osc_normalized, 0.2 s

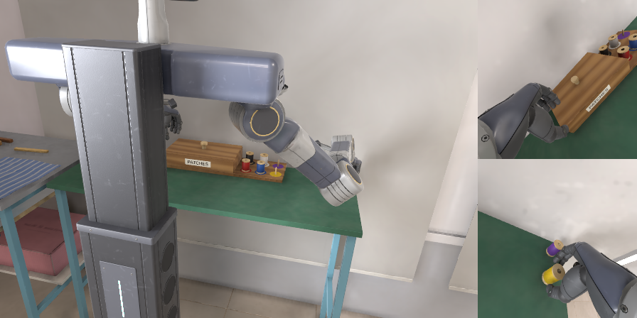R 628 -464 36, 13 -5 -99, 94 -32 14, 47, tips 15 16 124, 23 77 125, 6 78 125, -10 40 66, -21 39 60. L 562 212 163, 11 0 -99, -97 24 -10, 45, tips 15 -16 125, 20 -77 125, 4 -76 125, -12 -77 121, -27 -79 109. Base. Camera -645 -347 631, 89 21 -40, 24 -97 4

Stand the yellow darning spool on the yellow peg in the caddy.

[-0.001, 0.007, 0.003, 0.000, 0.000, 0.000, 0.02, 0.000, 0.000, 0.000, 0.000, 0.000, 0.000, 0.000, 0.000, 0.000, 0.000, 0.000, 0.000, 0.000, 0.000, 0.000, 0.000, 0.000, 0.000, 0.000, 0.000, 0.000, 0.06, 0.000, 0.000, 0.000, 0.000, 0.000, 0.000, 0.000, 0.000, 0.000, 0.000, 0.000, 0.000, 0.000, 0.000, 0.000, 0.000, 0.000, 0.000]
